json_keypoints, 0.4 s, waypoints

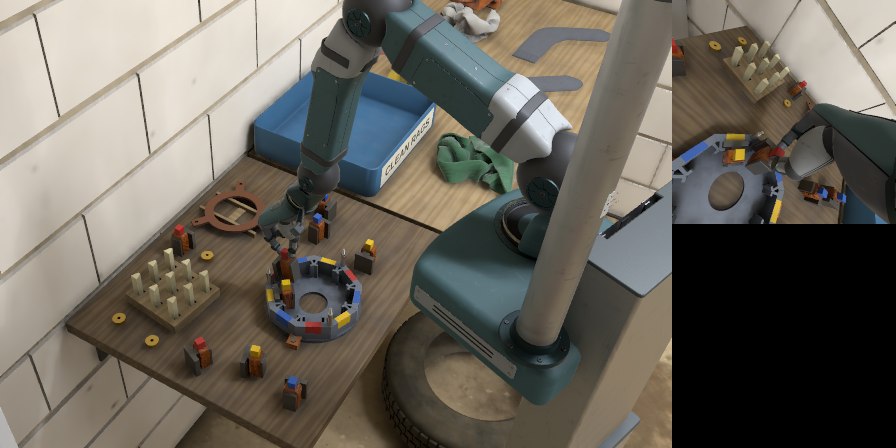R 519 114 124, -17 -13 -98, 92 32 -20, 4, tips 16 33 124, 16 58 125, 6 46 63. Base. Camera -327 785 1214, 53 -50 -68, -66 -75 5
{"arm": {"points": [539.6, 129.3, 241.3, 507.5, 110.4, 126.6, 530.1, 118.3, 121.6], "thumb": [16.0, 32.5, 123.7], "index": [16.0, 58.3, 125.3], "middle": [6.1, 45.6, 62.8]}, "base": [0.0, 0.0, 0.000]}

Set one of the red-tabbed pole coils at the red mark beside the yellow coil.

{"arm": {"points": [541.1, 130.9, 238.6, 511.1, 112.1, 123.5, 529.6, 118.5, 119.3], "thumb": [17.4, 44.5, 119.8], "index": [18.0, 45.6, 120.7], "middle": [6.0, 45.6, 62.6]}, "base": [0.0, 0.0, -0.001]}
